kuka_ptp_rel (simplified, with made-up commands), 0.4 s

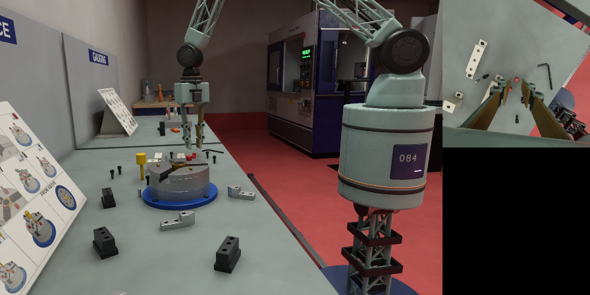R joints 111 46 109 2 25 48, -227 -685 58, 2 1 -100, -33 94 0, 33. Torso joints 219. Camera 977 -755 307, -96 15 -22, 15 99 -1

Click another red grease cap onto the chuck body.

PTP_REL {A1 0.30, A2 0.35, A3 -0.08, A4 0.11, A5 -0.32, A6 -0.12}
